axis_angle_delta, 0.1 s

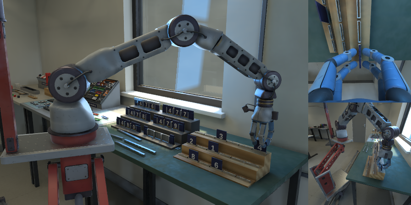R 82 -709 129, 0 1 -100, 43 -90 0, 12, tips 19 -14 146, 18 14 146, -18 14 146, -18 -14 146. Base. Camera -746 -1 516, 93 -29 -22, -30 -95 0

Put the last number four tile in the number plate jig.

position: 0.1 0.0 -0.6; rotation: -0.78 0.61 -0.12 0.2; gripper: 1.2; thumb: 0.0 0.1 0.0; index: 0.0 0.0 0.0; middle: 0.0 -0.1 0.0; ring: 0.0 0.0 0.0
base: 0.0 0.0 0.0
